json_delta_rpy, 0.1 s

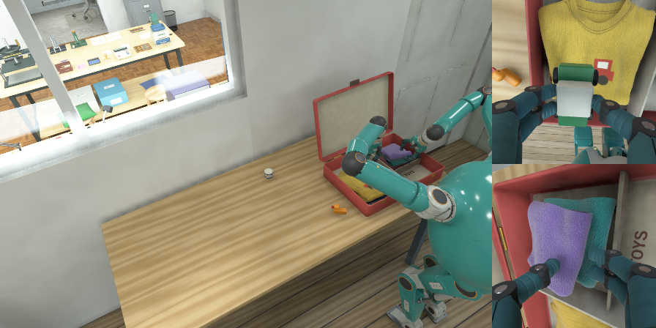R 466 -130 107, 50 -1 -87, -87 0 -50, 32, tips 0 -25 145, 12 24 147, -12 24 146. L 438 168 201, 0 0 -100, -1 -100 0, 35, tips 0 26 145, 12 -25 146, -12 -25 146. Base. Camera -363 1180 1334, 67 -31 -67, -49 -87 -9

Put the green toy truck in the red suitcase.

{"right": {"position": {"x": -1.7, "y": -0.1, "z": 11.5}, "rotation": {"roll": 0.2, "pitch": 2.9, "yaw": 0.0}}, "left": {"grip": 0.16}}
